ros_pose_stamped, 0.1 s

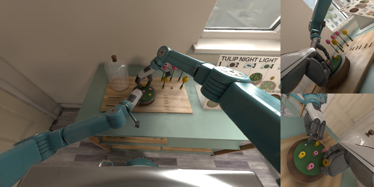R 569 -13 63, 0 0 -100, -13 99 0, 27, tips 15 25 124, 24 67 125, 6 67 125. L 477 7 54, 49 -24 -84, -76 35 -55, 0, tips 21 -44 80, 18 -43 122, 6 -43 74. Base. Camera 142 1 549, 59 1 -80, 2 -100 0
right_pose: {position: {x: 0.5688, y: -0.0133, z: 0.0631}, orientation: {x: -0.065, y: 0.998, z: 0.000, w: 0.001}}
right_gripper: {position: 0.0270}
right_thumb: {thumb_x: 0.0151, thumb_y: 0.0254, thumb_z: 0.1243}
right_index: {index_x: 0.0241, index_y: 0.0674, index_z: 0.1252}
right_middle: {middle_x: 0.0060, middle_y: 0.0674, middle_z: 0.1249}
left_pose: {position: {x: 0.4767, y: 0.0068, z: 0.0539}, orientation: {x: -0.515, y: 0.808, z: -0.242, w: 0.150}}
left_gripper: {position: 0.0000}
left_thumb: {thumb_x: 0.0213, thumb_y: -0.0441, thumb_z: 0.0804}
left_index: {index_x: 0.0180, index_y: -0.0431, index_z: 0.1224}
left_middle: {middle_x: 0.0059, middle_y: -0.0433, middle_z: 0.0745}
base: {forward: 0.0000, left: 0.0000, turn_left: 0.000}

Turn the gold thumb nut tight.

right_pose: {position: {x: 0.5700, y: -0.0129, z: 0.0625}, orientation: {x: -0.064, y: 0.998, z: -0.002, w: 0.001}}
right_thumb: {thumb_x: 0.0153, thumb_y: 0.0254, thumb_z: 0.1244}
right_index: {index_x: 0.0243, index_y: 0.0669, index_z: 0.1252}
right_middle: {middle_x: 0.0060, middle_y: 0.0675, middle_z: 0.1249}
left_pose: {position: {x: 0.4756, y: 0.0093, z: 0.0421}, orientation: {x: -0.517, y: 0.810, z: -0.232, w: 0.148}}
left_thumb: {thumb_x: 0.0212, thumb_y: -0.0446, thumb_z: 0.0801}
left_index: {index_x: 0.0204, index_y: -0.0332, index_z: 0.1174}
left_middle: {middle_x: 0.0066, middle_y: -0.0429, middle_z: 0.0752}
base: {forward: 0.0000, left: 0.0001, turn_left: 0.000}
